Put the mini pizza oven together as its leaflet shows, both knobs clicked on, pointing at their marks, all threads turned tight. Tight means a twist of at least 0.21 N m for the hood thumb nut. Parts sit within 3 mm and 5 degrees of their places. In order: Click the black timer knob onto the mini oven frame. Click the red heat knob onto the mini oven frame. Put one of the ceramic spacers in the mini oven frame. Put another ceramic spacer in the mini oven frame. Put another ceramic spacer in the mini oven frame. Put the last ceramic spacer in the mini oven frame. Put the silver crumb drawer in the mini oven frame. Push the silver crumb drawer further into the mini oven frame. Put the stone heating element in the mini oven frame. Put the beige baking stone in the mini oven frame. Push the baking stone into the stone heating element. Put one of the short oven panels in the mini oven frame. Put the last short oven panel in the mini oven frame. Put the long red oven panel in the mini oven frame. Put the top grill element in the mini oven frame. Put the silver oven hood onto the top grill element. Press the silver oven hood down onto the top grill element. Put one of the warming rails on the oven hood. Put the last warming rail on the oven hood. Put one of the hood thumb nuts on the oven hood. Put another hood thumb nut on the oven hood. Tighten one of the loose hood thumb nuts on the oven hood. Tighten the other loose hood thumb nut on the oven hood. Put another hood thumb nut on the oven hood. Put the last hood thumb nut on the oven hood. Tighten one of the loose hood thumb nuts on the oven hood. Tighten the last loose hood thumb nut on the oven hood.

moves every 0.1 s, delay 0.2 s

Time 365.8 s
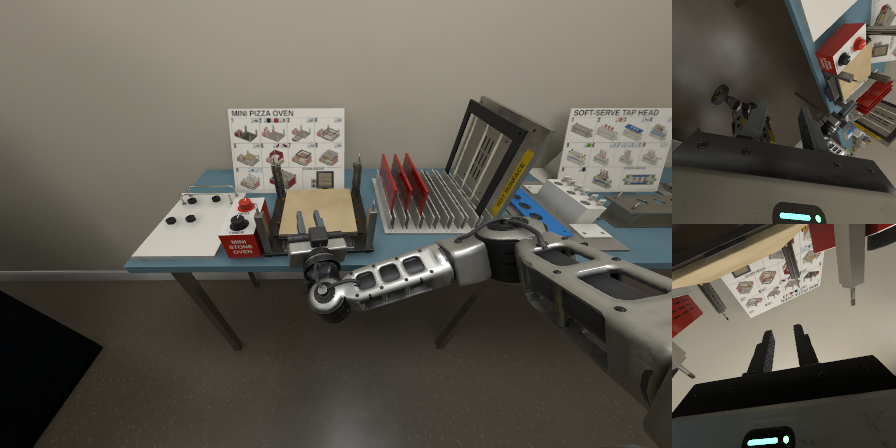C542 R484582356470493595406484469028e569563310 L392557291536586535565449556043e377528202 E492542

R475483506499481507500
R476482505499480506500
R477483503498480504500
R478484501496479503500
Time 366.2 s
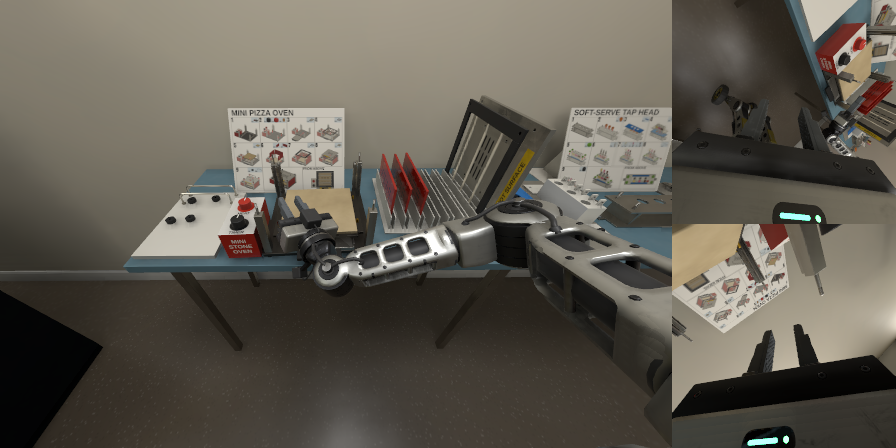C542 R473575359446489584420475445028e571557312 L392556291536586535565449556043e377528202 E492542

R479486499494478501500
R482488497493479499500
R486490495493479497500e507479503
R490493494491480495500
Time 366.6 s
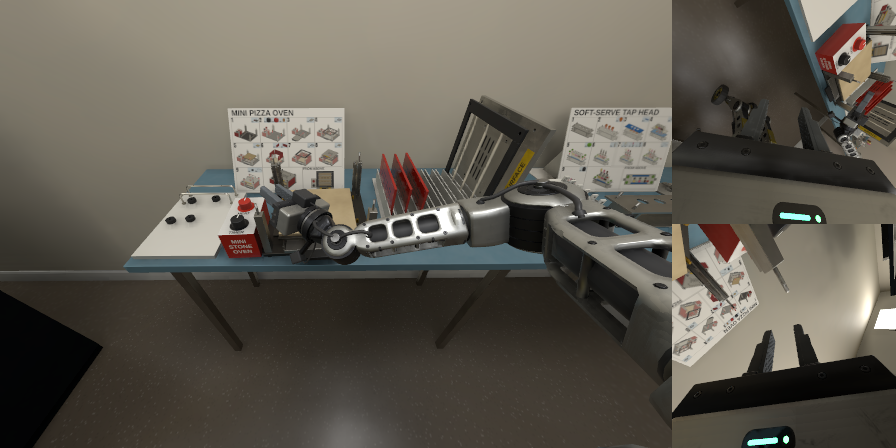C542 R464569359423493564441468426028e574550313 L392556291536586535565449556043e377528202 E492542

R494496494489482492500
R500498494489483489500e510479500
R506500495488485487500e508480500
R511504496487488485500e510481498
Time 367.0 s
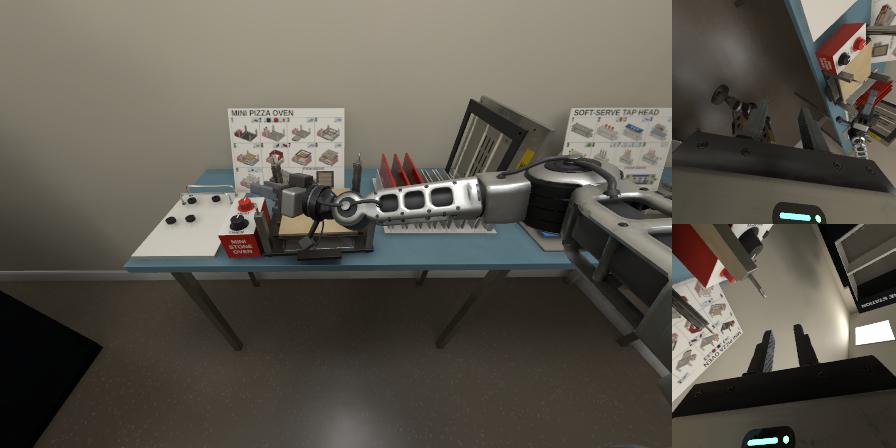C542 R462566357409510540459461417028e578541314 L392556291536586535565449556043e377528202 E492542

R517504497486490484500e508480499
R523506499486493482500e508480498
R529505499485496481500e508480497
R534504501486499479500e509482496
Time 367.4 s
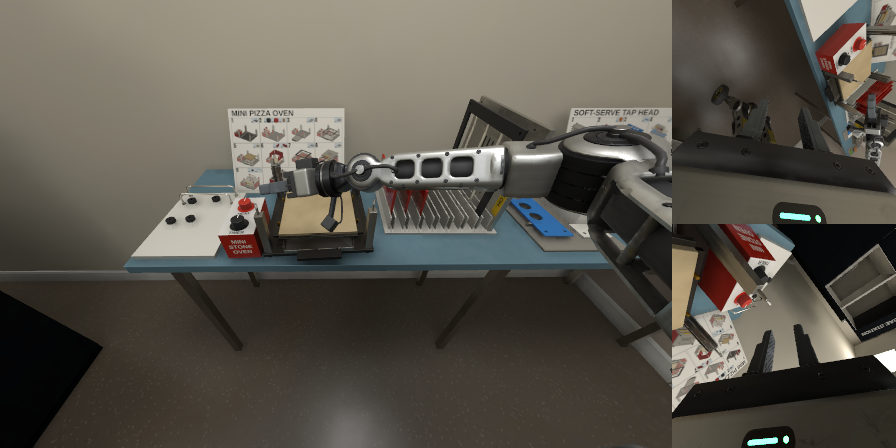C542 R469568356410538522461454420028e582532313 L392556291536586535565449557043e377528202 E492542

R539503503486502478500e508484496
R542501503487504478500e508482495
R545500503487506479500e509484494
R547497503488509479500e507485495
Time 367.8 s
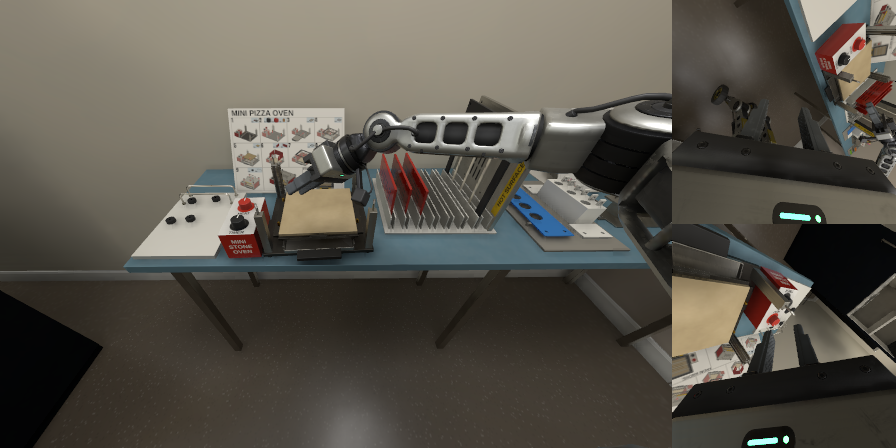C542 R485569356427567512445453431028e586525311 L392556291536586536565449556043e377528202 E492542

R548494503489510479500e506486495
R548491502490511480500e506485494
R548489500491512481500e506486494
R547488499492513482500e507490494
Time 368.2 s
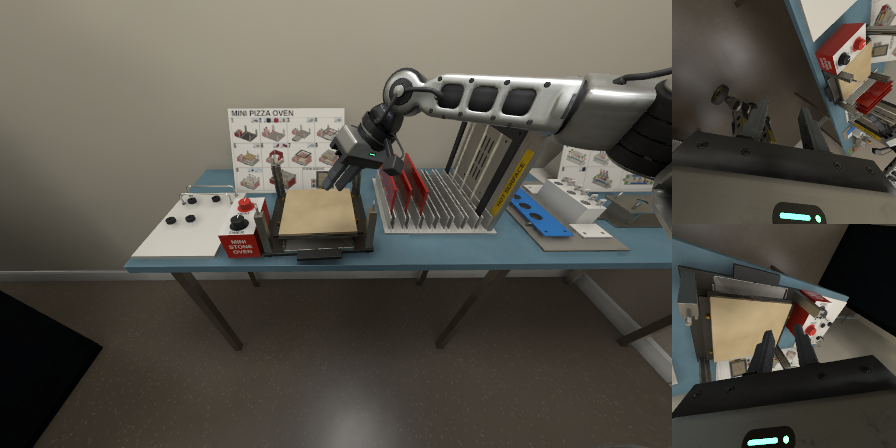C542 R506566358452587508423462449028e589519308 L392556291536586535565449556043e377528202 E492542

R544487499493513483500e505491495
R541486498494512485500e504490495
R537485496495512486500e504491495
R534486495495511487500e504492495
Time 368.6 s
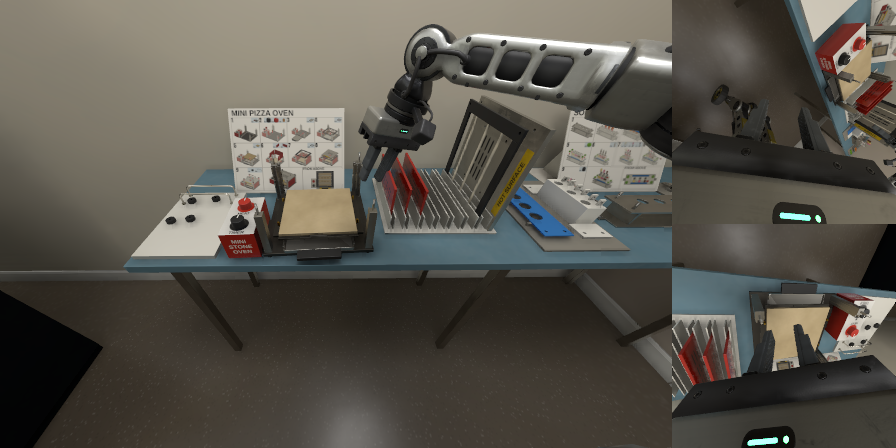C542 R525561357476597506408478468028e592514306 L392556291536586535565449556043e377528202 E492542

R530487496496510489500e502493497
R526489496497509491500e503495497
R521490496497508492500e502496497
R517491496498506494500e501498499
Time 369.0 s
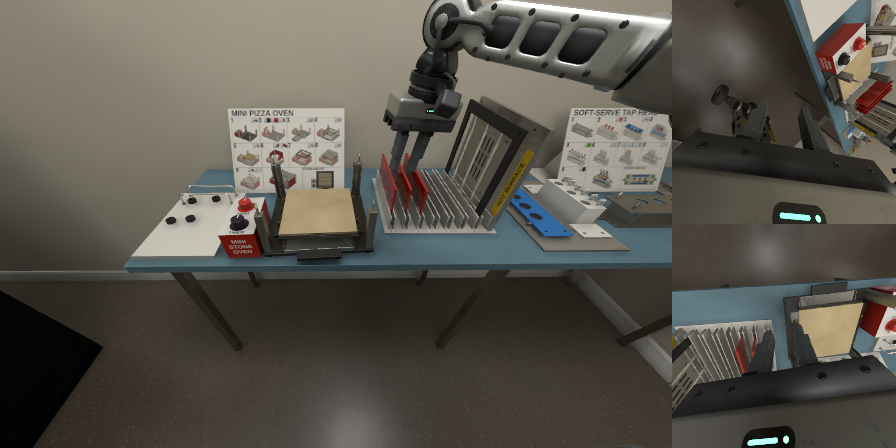C542 R539555355492600502401493485028e594512304 L392556291536586536565449556043e377528202 E492542

R512493497499504495500e501499499
R508496498499503497500e500497499
hold
hold
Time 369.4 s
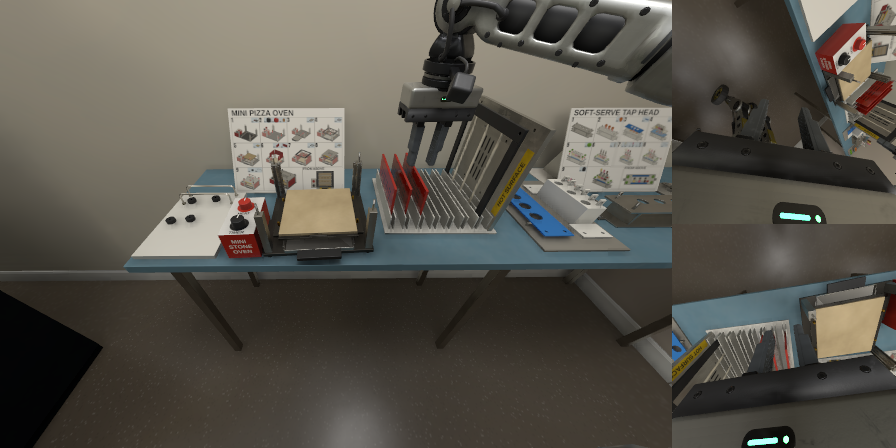C542 R544552354500600500400500492028e594510303 L392556291536586535565449556043e377528202 E492542

hold
R500500500
hold
B503500500
B512500498
B524500496
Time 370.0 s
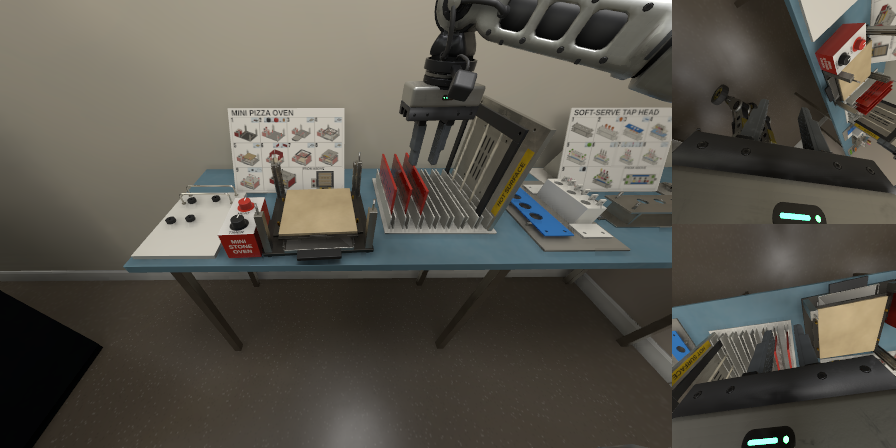C542 R545552354500600500400500492028e594510303 L392556291536586536565449556043e377528202 E492542

B536500494
B547500493
B555500492
B561499491
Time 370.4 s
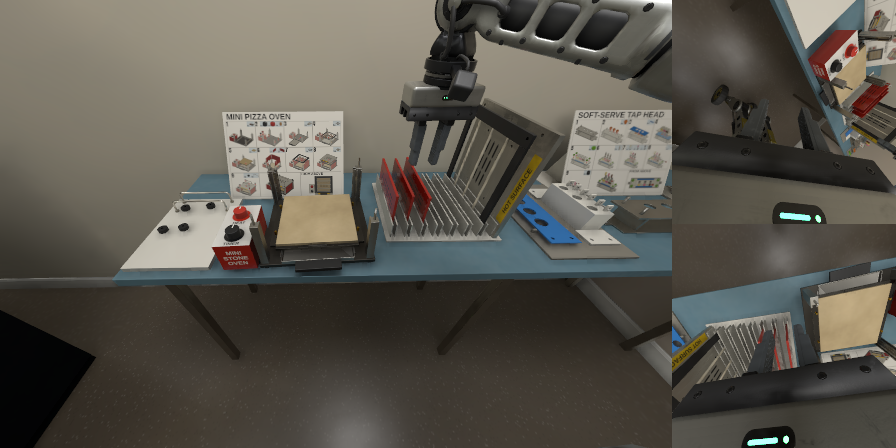C542 R545552354500600500400500492028e594510303 L392556291536586536565449556043e377528202 E492542

B564499490
B564499490
B562500491
B558500491
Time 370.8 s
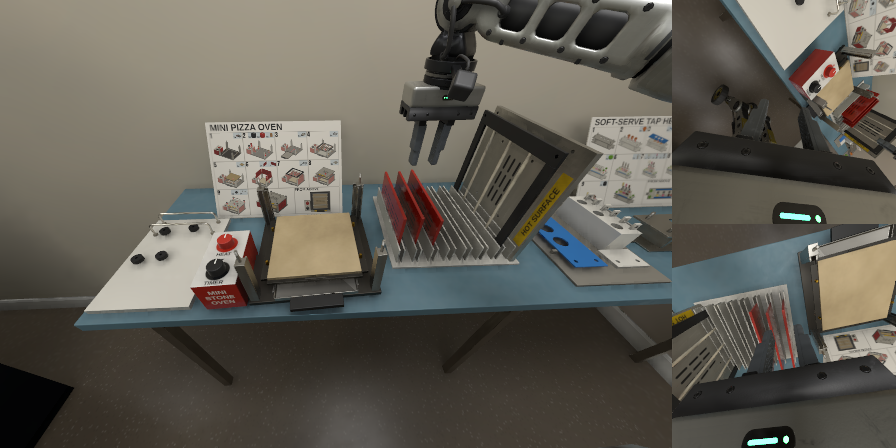C542 R545552354500600500400500492028e594510303 L392556291536586535565449556043e377528201 E492542

B552500492
B543499493
B532499495
B520500497
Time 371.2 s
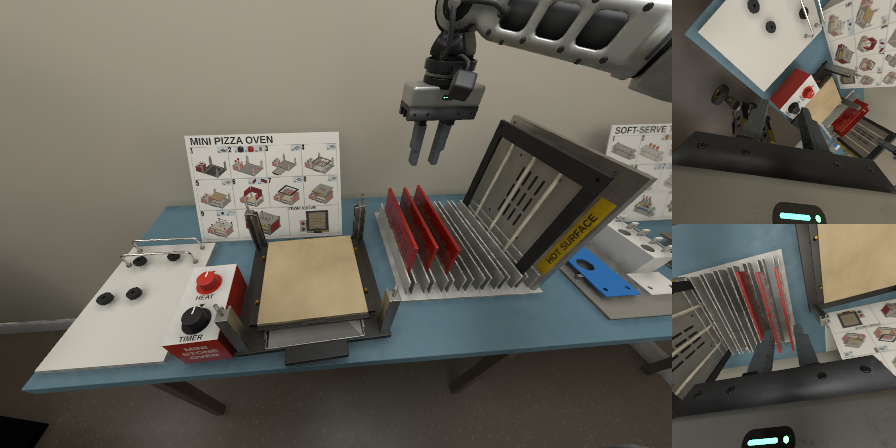C542 R545552353500600500400500492028e595510302 L392556291536586535565449557043e377528201 E492542

B508500499
hold
hold
hold
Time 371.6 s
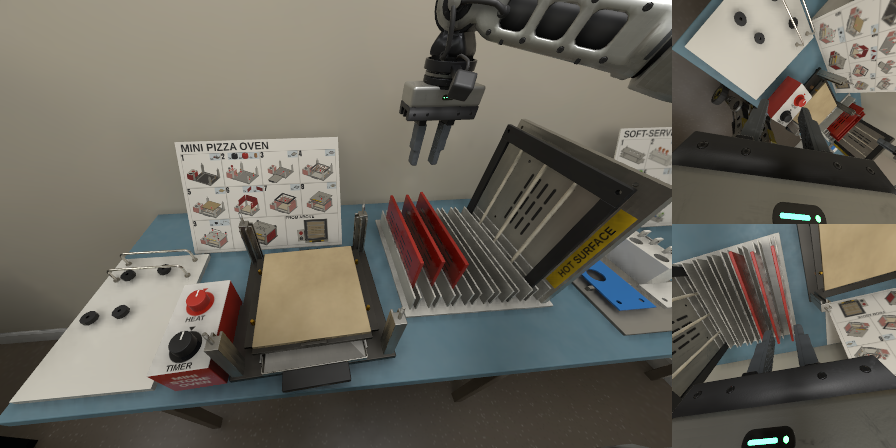C542 R545552354500600500400500492028e595510303 L392556291536586535565449557043e377528202 E492542

hold
hold
hold
R500507500
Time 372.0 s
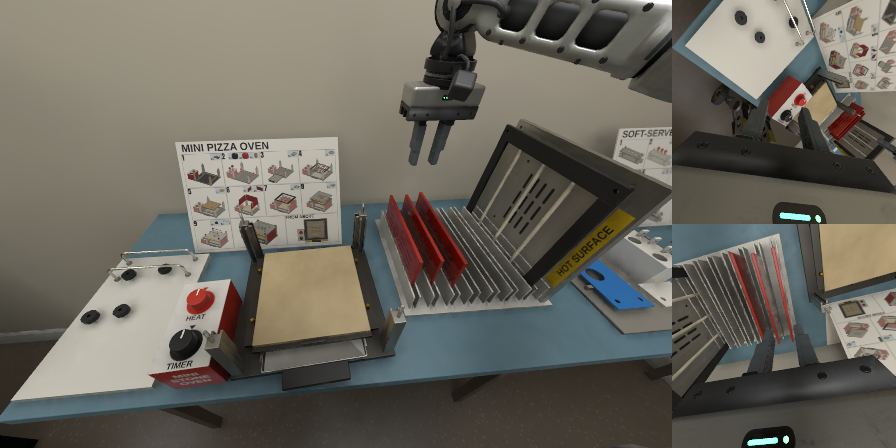C542 R545552354500600500400500492028e594510303 L392556291536586535565449556043e377528202 E492542

R500516500
R500530500
R499541500
R500548500500501500500
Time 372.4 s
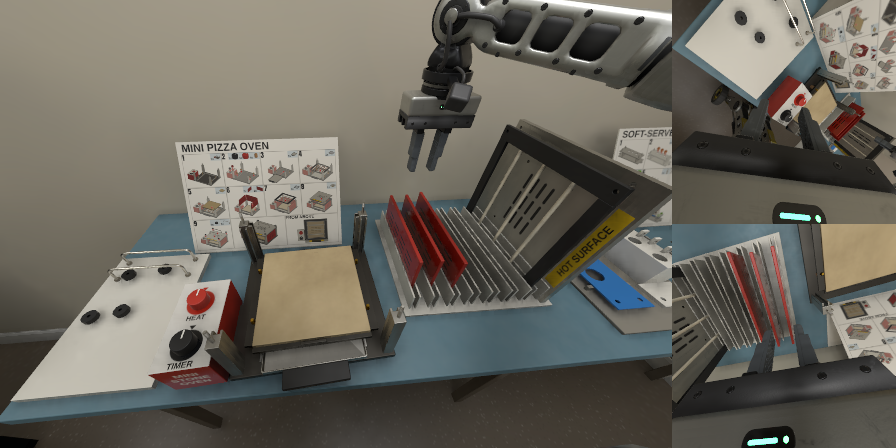C542 R544561354500600500400500492028e596513303 L392556291536586536565449556043e377528202 E492542

R500549500
R499544500
R499538500
R500526500
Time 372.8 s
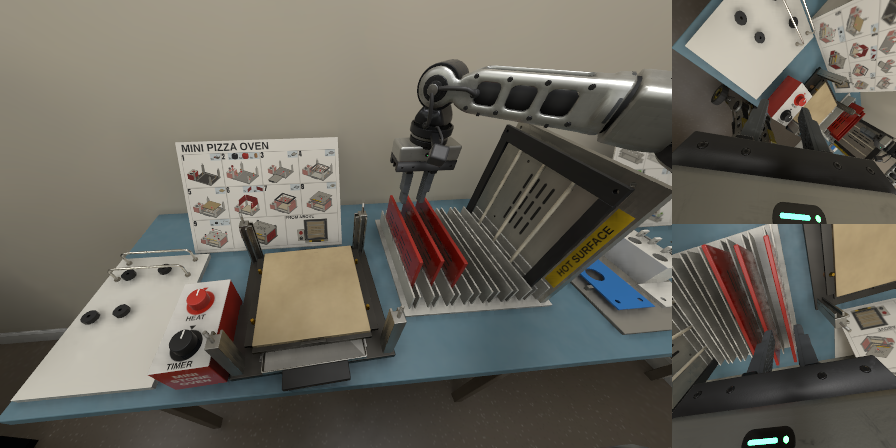C542 R544579354500600500400500493028e597521305 L392556291536586535565449556043e377528202 E492542

R500514500
R500505500
R500502499
hold
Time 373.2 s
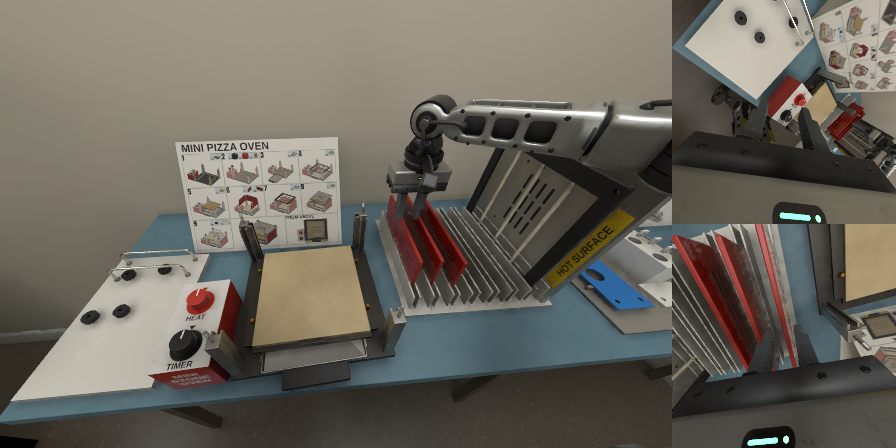C542 R544586354500600500400500493028e597525305 L392556291536586535565449556043e377528202 E492542

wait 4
R501500499
hold
hold
hold
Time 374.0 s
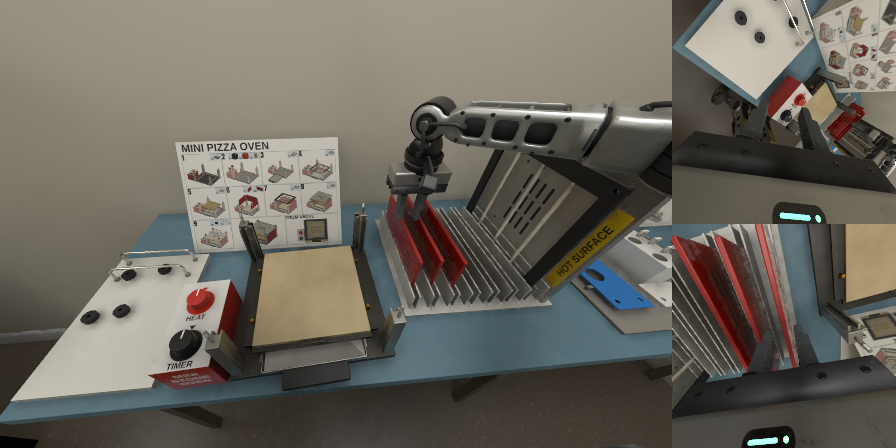C542 R544587353500600500400500493028e598525305 L392556291536586535565449556043e377528202 E492542

R499503501
R499508501
R499517500
R500524500500500499500e496505503
R500527500
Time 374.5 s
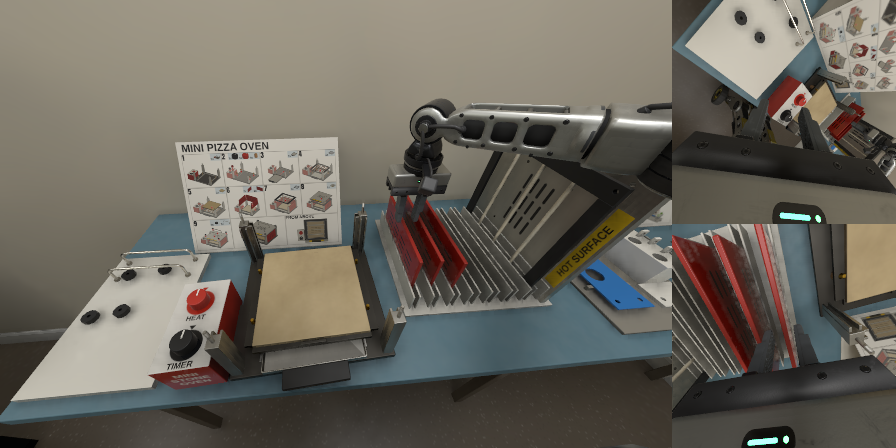C542 R544589353500600500400500493028e597526305 L392556291536586535565449556043e377528202 E492542

R500525500
R500518500
R500509501
R500504500
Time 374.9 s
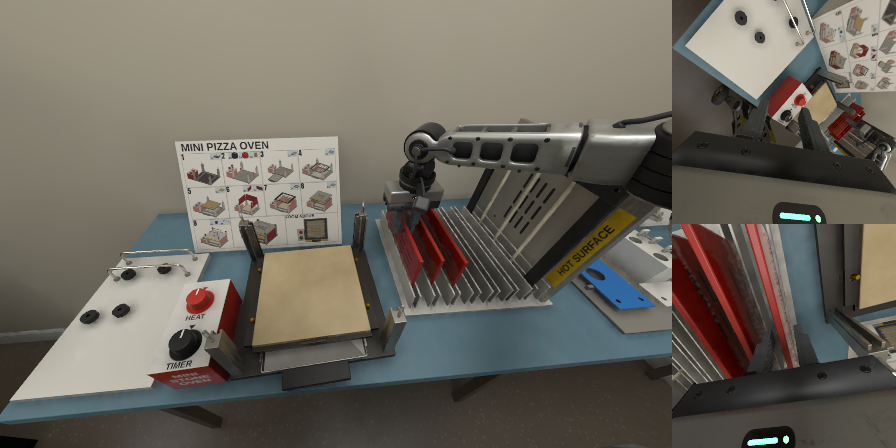C542 R544600353501600500400501493028e596529306 L392556291536586535565449556043e377528202 E492542

hold
R500500500
R500499500500500500472
hold
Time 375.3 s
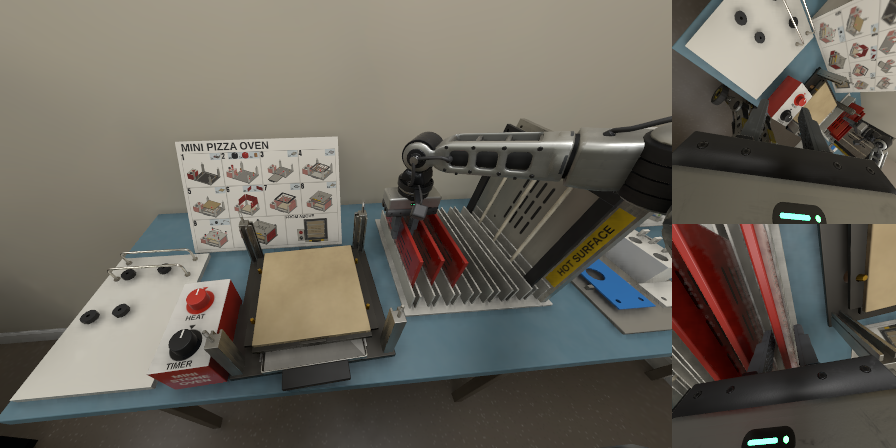C542 R544601353501600500400501493028e596530306 L392556291536586535565449556043e377528202 E492542

hold
hold
hold
hold
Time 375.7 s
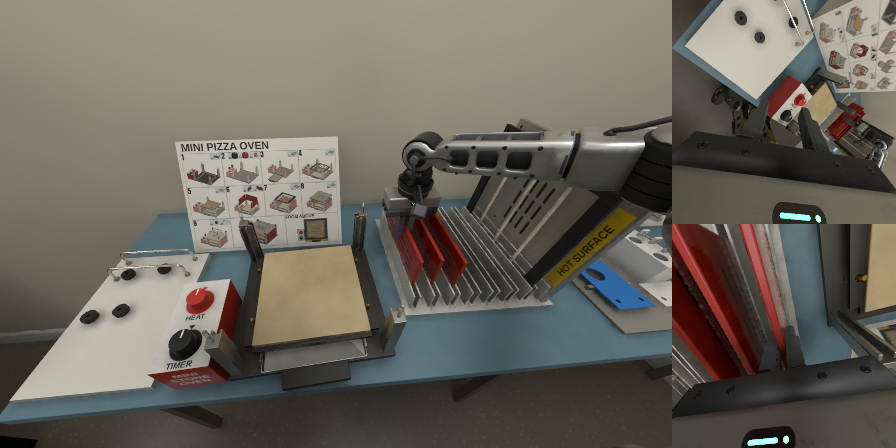C542 R544601353500600500400500493008e596530306 L392556291536586535565449556043e377528202 E492542

R500494500
R500487500
R500475500
R499465500
R495457498
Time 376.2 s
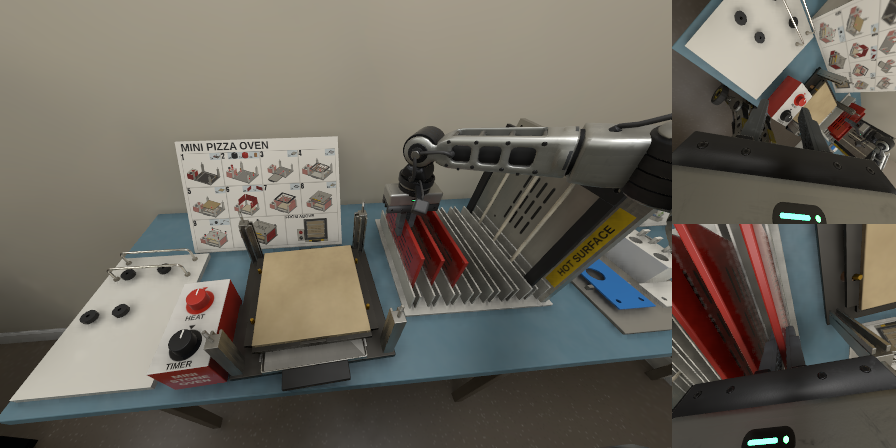C542 R544594353500600500400500493008e596528306 L392556291536586535565449557043e377528202 E492542

R490454496
R482454493
R475455491
R472455489499499500500
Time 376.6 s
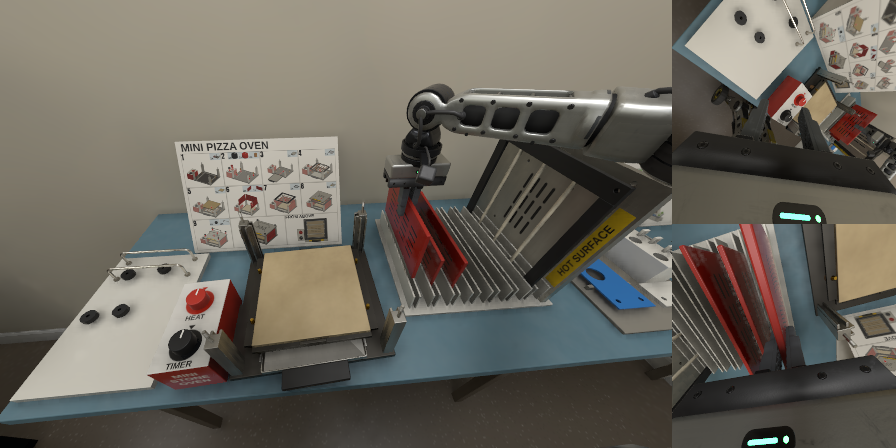C542 R540577352501600500400501493008e595520306 L392556291536586535565449556043e377528202 E492542

R472455488e481477504
R471457489e479476503
R469460488500499500500
R464469486
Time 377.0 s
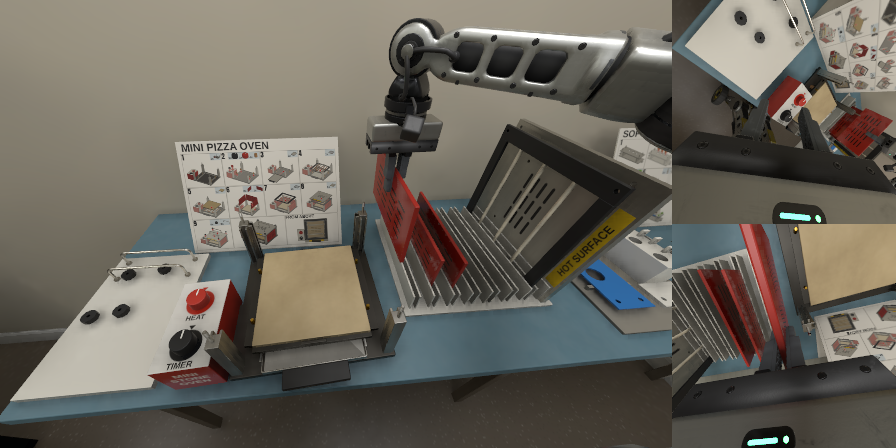C542 R527559347501600499400501492008e587511307 L392556291536586535565449556043e377528202 E492542

R459479484
R454490482499499501500
R450496481
R449499480
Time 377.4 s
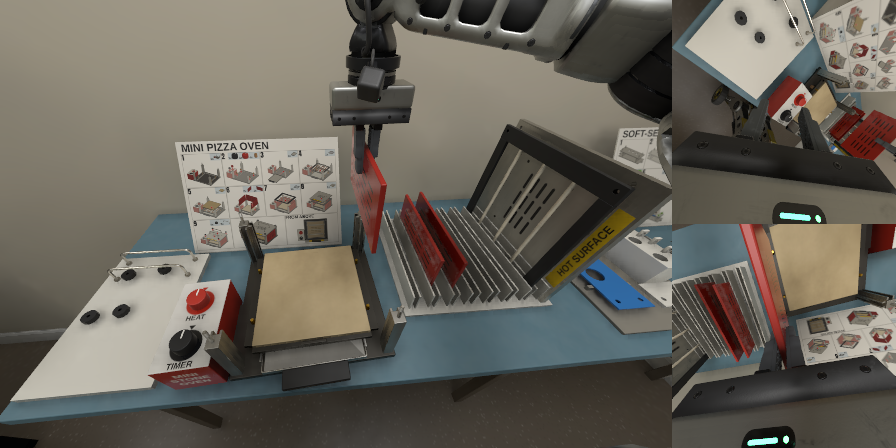C542 R510549340501600498400500491008e574505310 L392556291536586535565449557043e377528202 E492542

R449500480500499500500
R450500480
R451499481
R451499481499499500500
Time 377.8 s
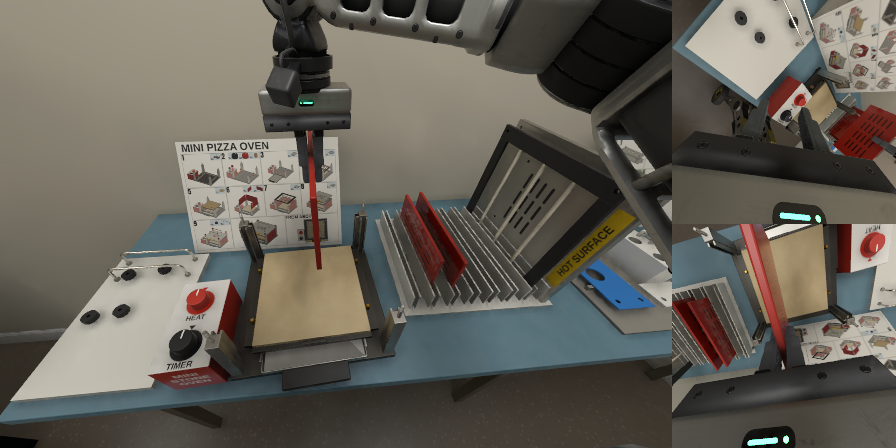C542 R488549332501600498401500490008e556504311 L392556291536586535565449557043e377528202 E492542

R450499480
R451500480
R454502482
R463511486500499501500
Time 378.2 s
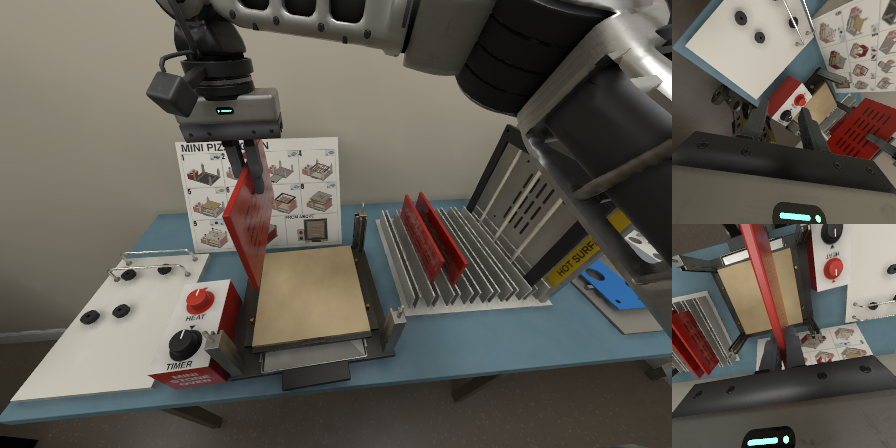C542 R467549324501600496401501489008e535504308 L392556291536586535565449557043e377528202 E492542

R473520490
R486525495
R496525498500500500500
R500519500
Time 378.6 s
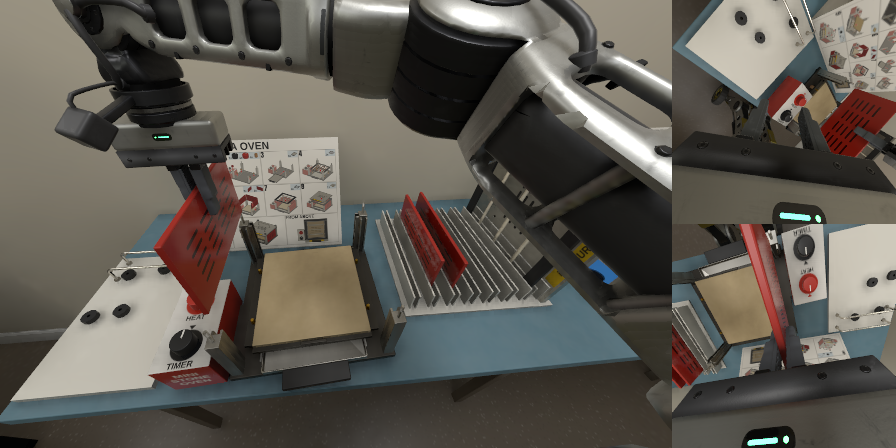C542 R454557319501600496401500488008e524508305 L392556291536586535565449557043e377528202 E492542

R501511501
hold
hold
hold
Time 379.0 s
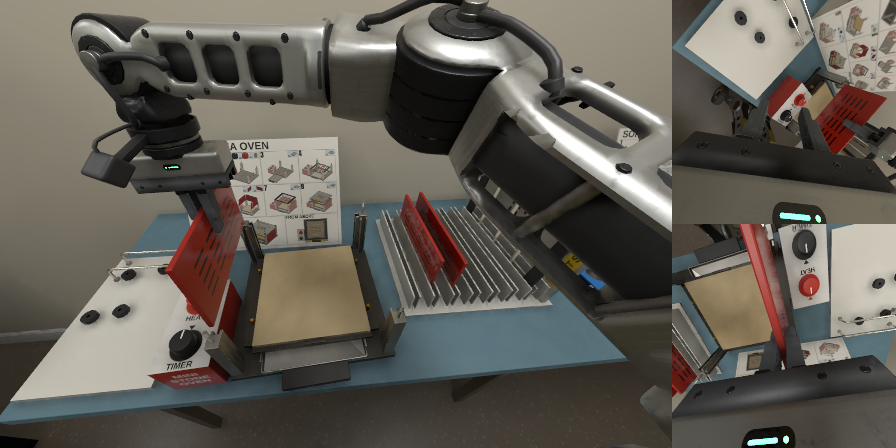C542 R454563319501600496401500488008e524511306 L392556291536586535565449556043e377528202 E492542

R500500499
R500501499
R501502499
R501502499
R500503499
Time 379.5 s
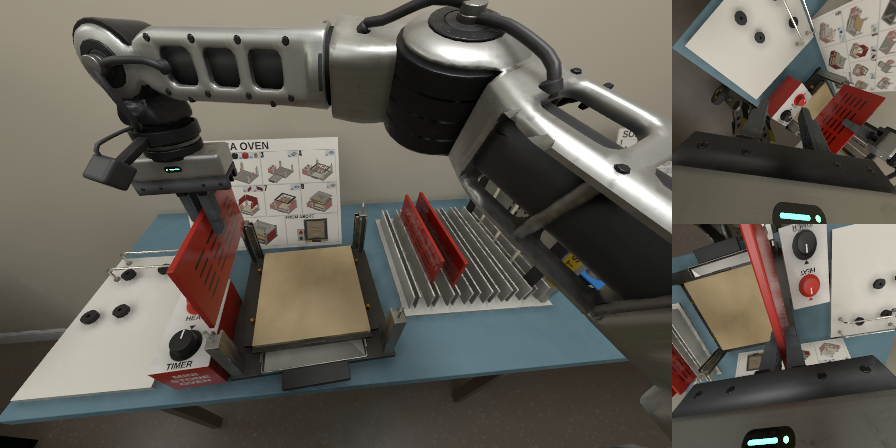C542 R454564319501600496401500488008e525511306 L392556291536586535565449556043e377528202 E492542

R500503499
R500503499
R500503500
R500502501
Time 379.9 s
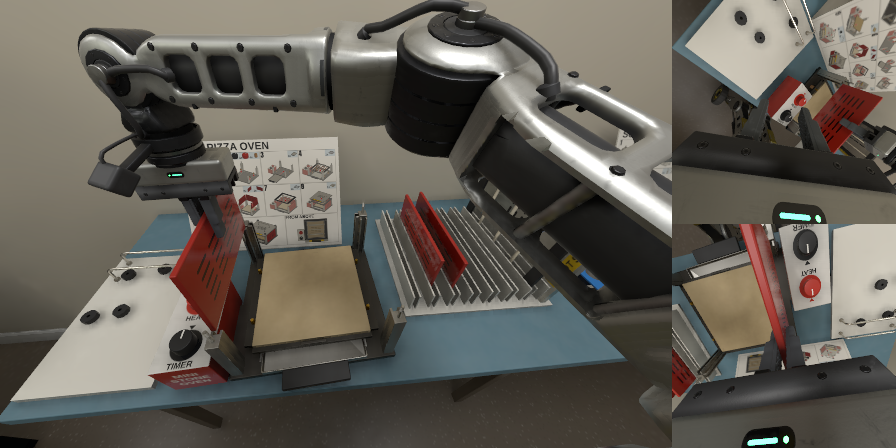C542 R454565319501600496401500488008e525512307 L392556291536586535565449556043e377528202 E492542

R500501502
R500501502
R500502500500499500500
R500504499502499500500
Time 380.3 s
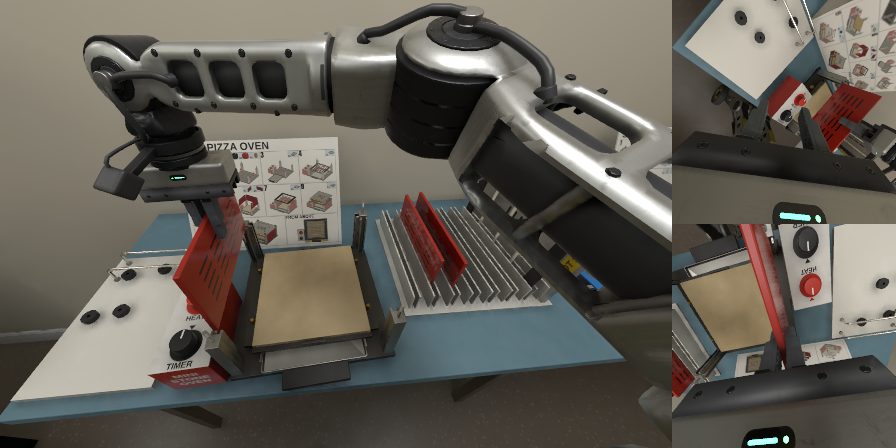C542 R454566319501600497401500488008e525512307 L392556291536586536565449556043e377528202 E492542

R500499501500500500500
hold
hold
hold
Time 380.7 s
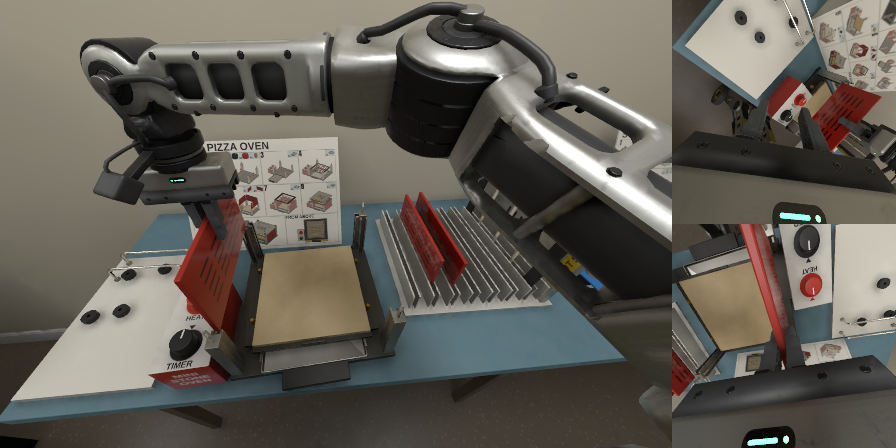C542 R454566319501600497401500487008e525512307 L392556291536586535565449556043e377528202 E492542

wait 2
R500497501
R500494501
R499491500500500501500
R499492499
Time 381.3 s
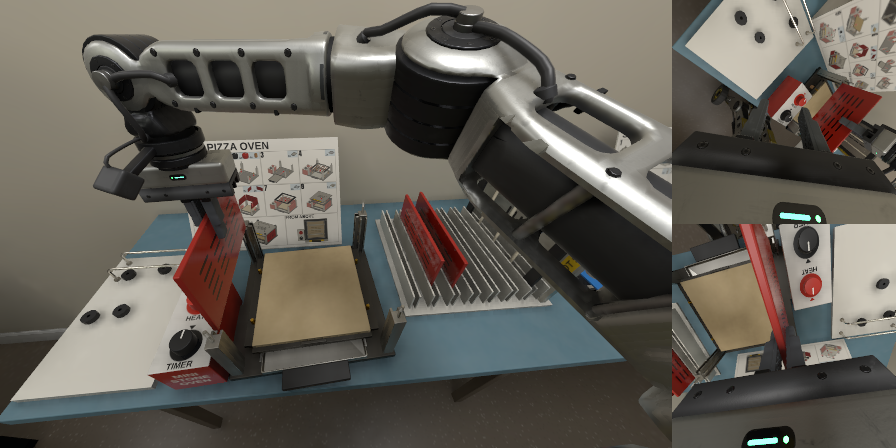C542 R454565319501600496401500487008e525512307 L392556291536586535565449556043e377528202 E492542

R500495499
hold
hold
hold
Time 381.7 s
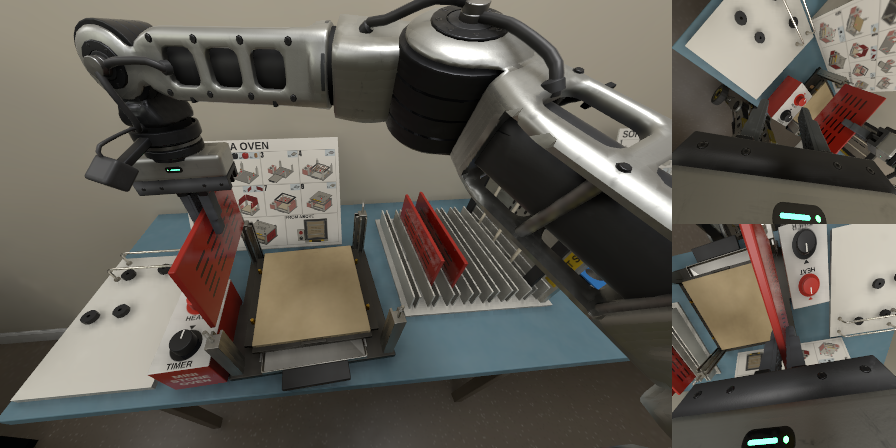C542 R454563319500600497401499487008e525511306 L392556291536586535565449556043e377528202 E492542

R500499499
R499500498499500500500
R499502498
R499504499
R500504500
R500503500
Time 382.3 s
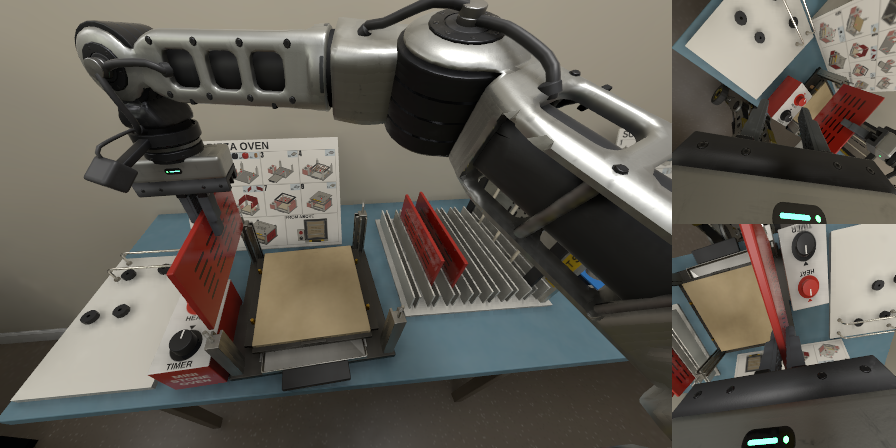C542 R454564319500600496401499487008e525512306 L392556291536586535565449556043e377528202 E492542

R500502500
R500501502
R500501502
R500501500501500500500
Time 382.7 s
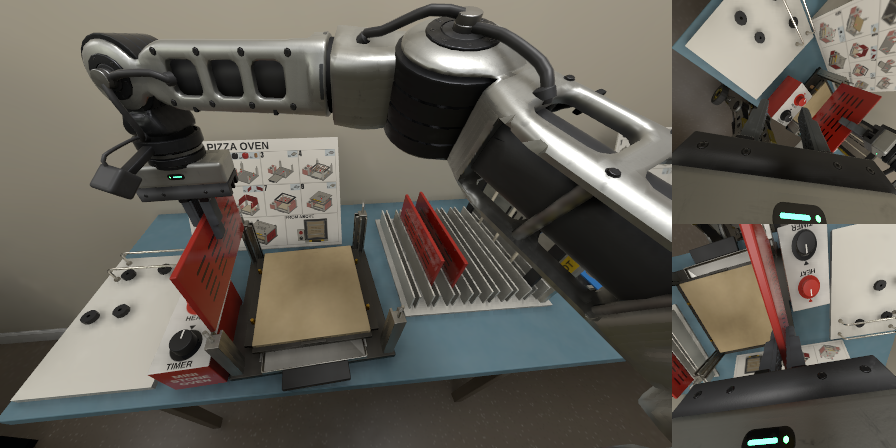C542 R454566319500600496401499487008e524512307 L392556291536586535565449556043e377528202 E492542

R500502498502500500500
R500503498503500500500
R500504498
R500504499
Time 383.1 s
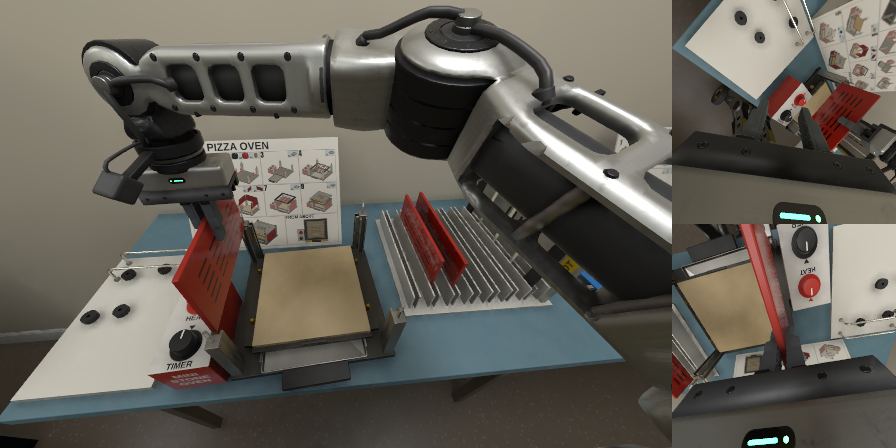C542 R454567319500600498401500487008e525512307 L392556291536586535565449556043e377528202 E492542

R501504499
R501503499
R500502499
hold
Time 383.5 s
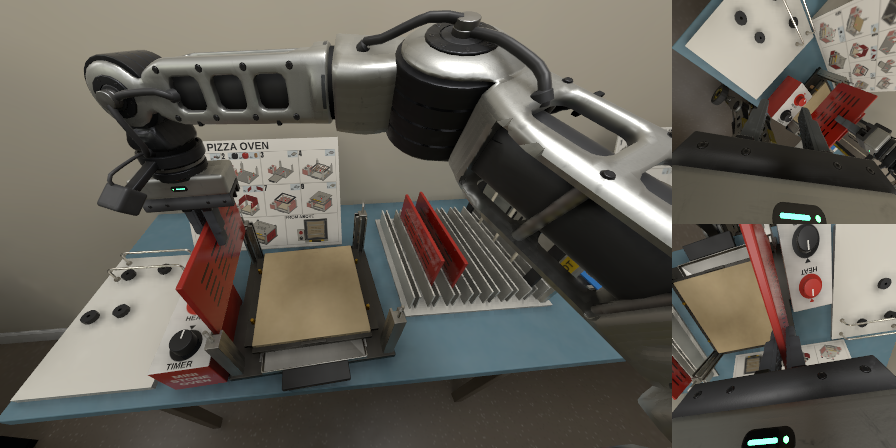C542 R454569318500600499401500487008e525513307 L392556291536586535565449556043e377528202 E492542

hold
hold
R500505500
R500513500
R500523500
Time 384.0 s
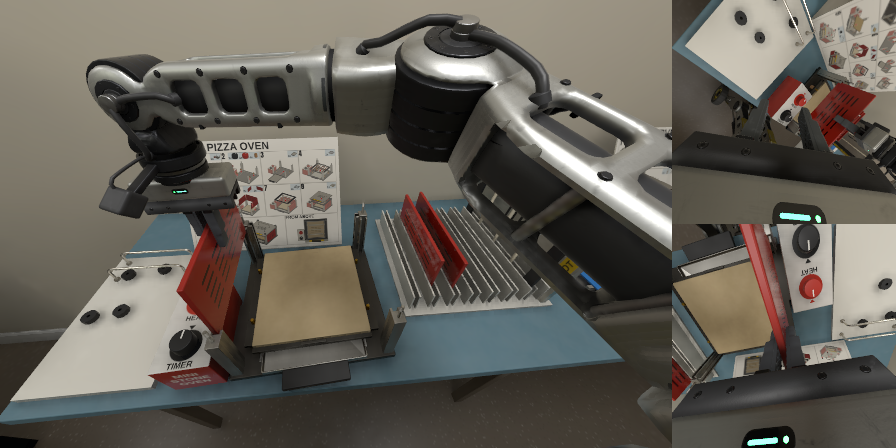C542 R454571318500600499401500487008e525514307 L392556291536586535565449556043e377528202 E492542

R500529500501500500500
R500531499
R500531500
R500530500
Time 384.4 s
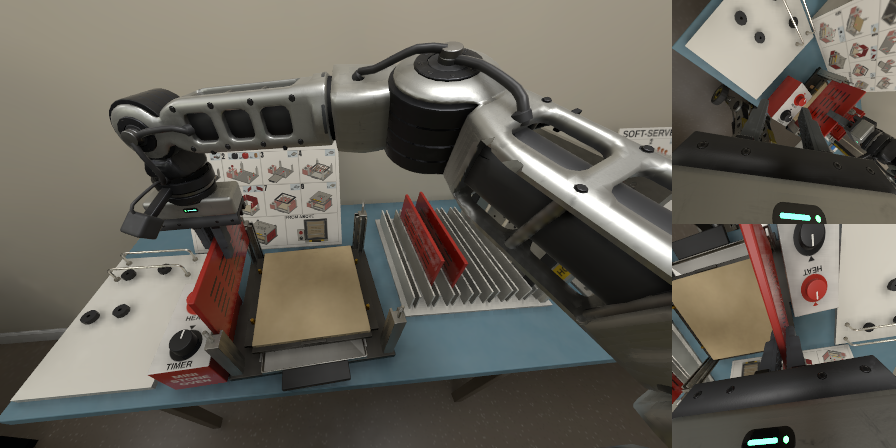C542 R454581318500600500401500487008e525519309 L392556291536586535565449557043e377528202 E492542

R500529500
R500523500
R500517500
R500510500
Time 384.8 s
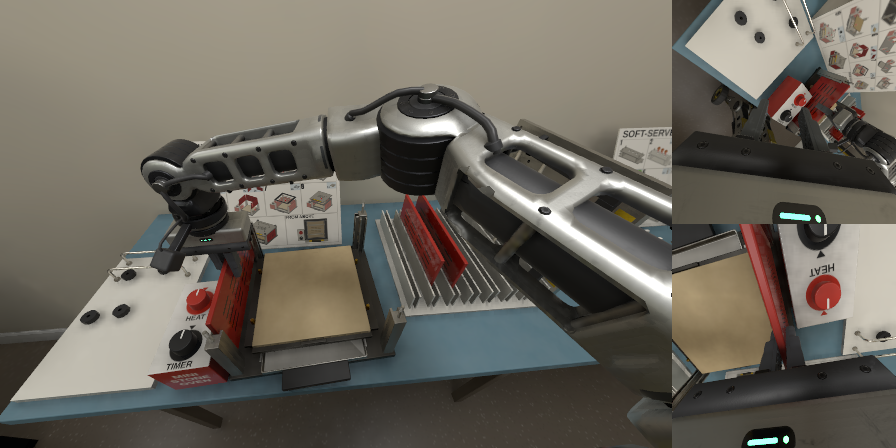C542 R454595318500600500401500487008e524526309 L392556291536586535565449556043e377528202 E492542

R500506500500500500520
R500503500
hold
hold
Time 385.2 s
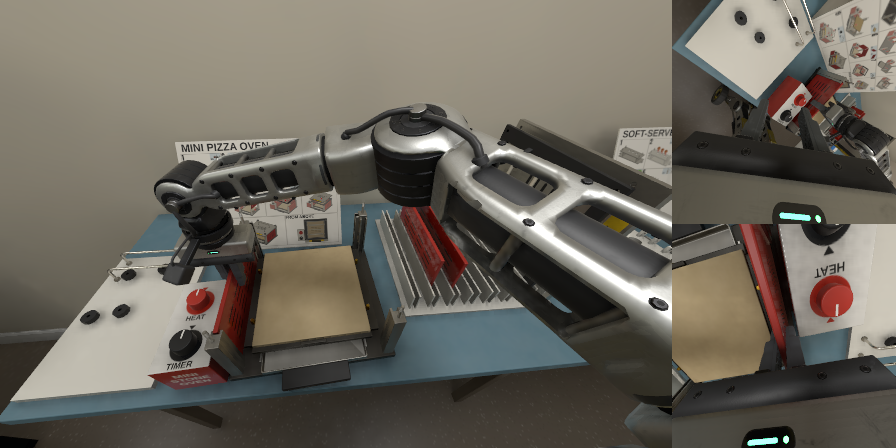C542 R454599318500600500401500488027e523528309 L392556291536586535565449556043e377528202 E492542

hold
hold
R500494500
R500486500
R502473500
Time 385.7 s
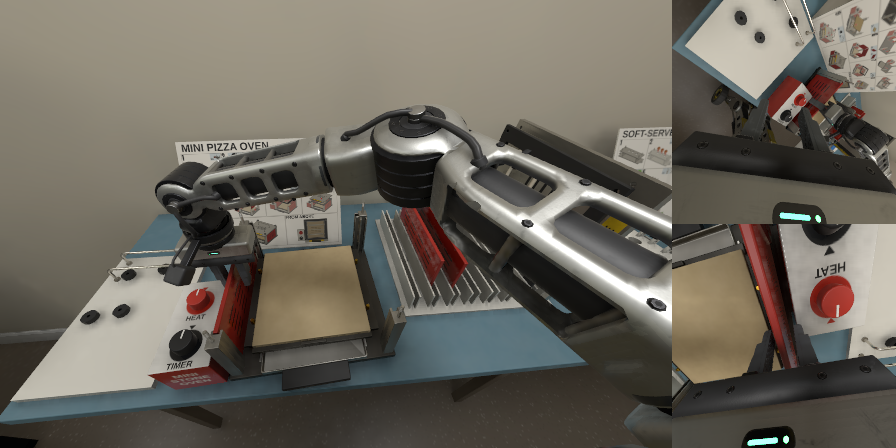C542 R454598318500600500401500487028e523527309 L392556291536586535565449556043e377528202 E492542

R505464501
R514467504
R525476508
R538487514
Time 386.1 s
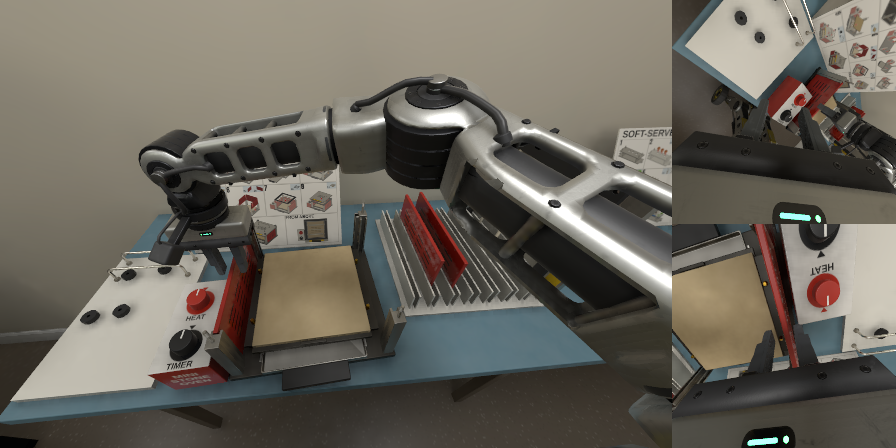C542 R456585319500600500401500487028e528520310 L392556291536586536565449556043e377528202 E492542

R547495518500501500500
R551500519
R551501519
R550500518500501500500
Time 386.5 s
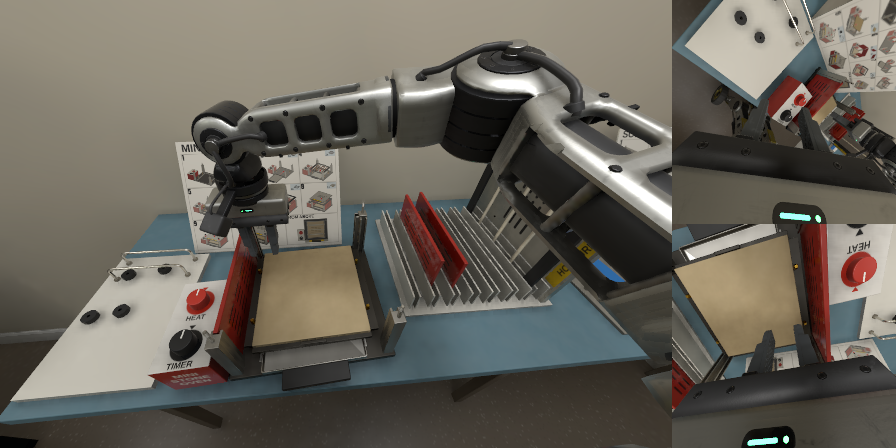C542 R475582326499600500401499488028e546516315 L392556291536586535565449556043e377528202 E492542

R550500518
R551500519499501499500
R552500519499501499500
R551500519
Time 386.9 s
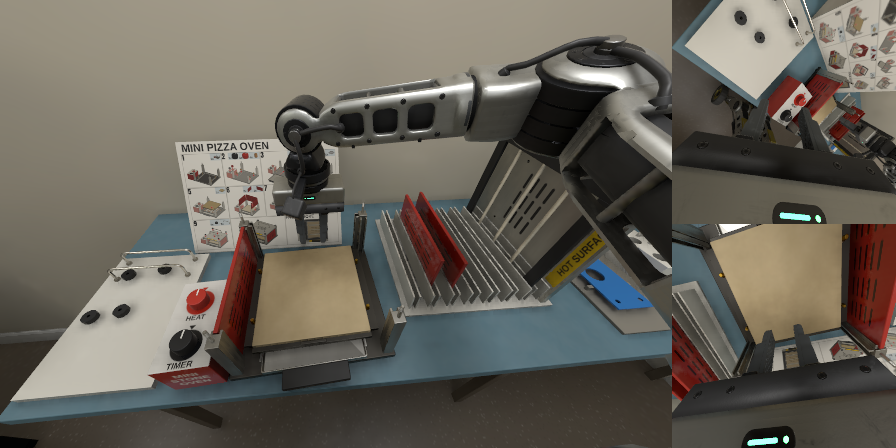C542 R497582334499600500401499490028e566516315 L392556291536586536565449556043e377528202 E492542

R551500519500501500500e540499489
R550501518
R550501518500501499500
R551500519
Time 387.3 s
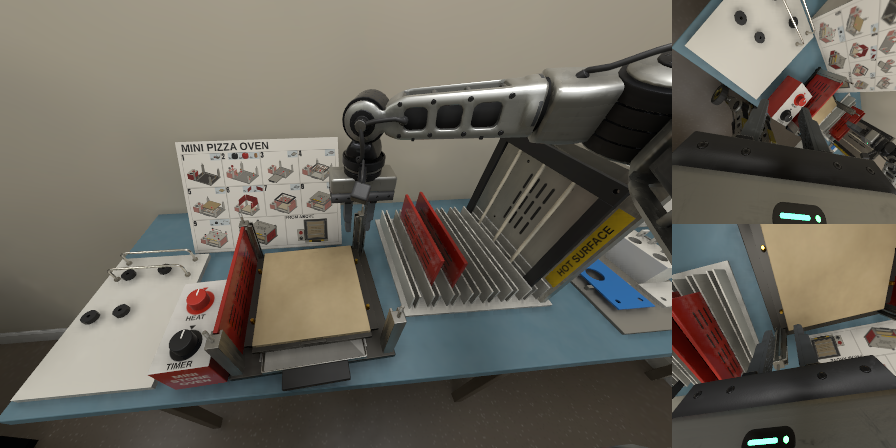C542 R519582342499600500400499491028e584517310 L392556291536586536565449556043e377528202 E492542

R552500519501501500500
R551500519
R548502518500501500500
R539507514
